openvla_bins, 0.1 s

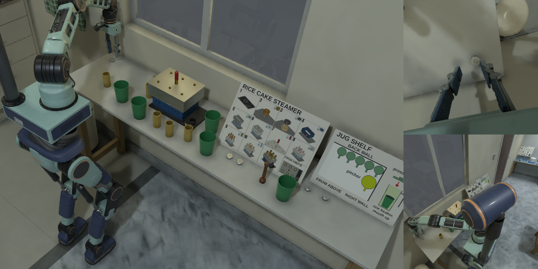R -489 -460 2243, -6 73 68, -80 -45 41, 48. Base. Camera 1308, 6 -72 -69

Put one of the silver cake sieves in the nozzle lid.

128 128 128 128 128 128 88 128 132 128
